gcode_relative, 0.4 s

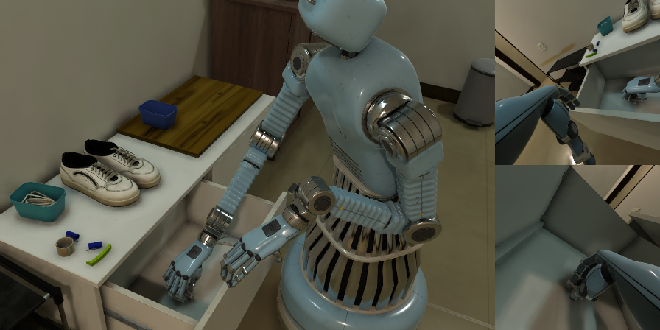R 535 -100 201, 0 0 -100, 87 50 0, 10, tips 16 74 126, 25 101 127, 7 100 128, -11 97 123, -27 98 106. L 417 101 483, -14 0 -99, -99 0 14, 108, tips 16 -23 126, 25 -155 127, 6 -155 127, -11 -156 122, -28 -156 103. Camera 744 780 1296, -33 -76 -56, -93 35 6

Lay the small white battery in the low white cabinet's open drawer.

T1 G91 G1 X0.1 Y0.2 Z0.0 A0.0 B0.0 C0.0 S19.7
T1 M100 (thumb) -1.1 -8.3 3.1
T1 M100 (index) 0.4 8.8 0.2
T1 M100 (middle) 0.1 8.4 0.7
T1 M100 (ring) 0.0 5.9 0.3
T1 M100 (little) -0.1 6.2 0.0
T2 G91 G1 X0.0 Y0.2 Z0.0
